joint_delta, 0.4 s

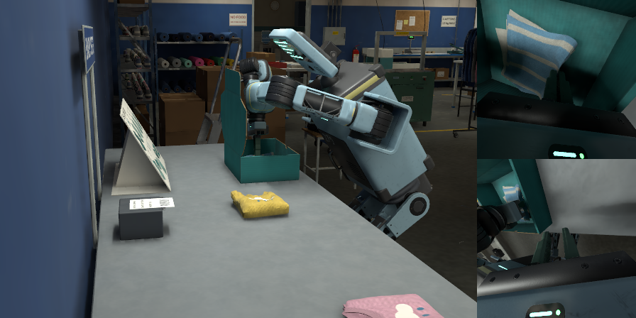R joints 133 80 -70 126 127 -90 54, 363 -278 188, 1 47 -88, 0 -88 -47, 22. L joints 143 -6 -102 92 -72 91 94, 408 -60 54, 4 26 -96, 1 -97 -26, 3. Torso joints 306. Base. Camera 912 1805 515, -22 -95 -24, -97 22 0

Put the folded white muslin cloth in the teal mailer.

R500501500500500500499500 L497490499490499499500498
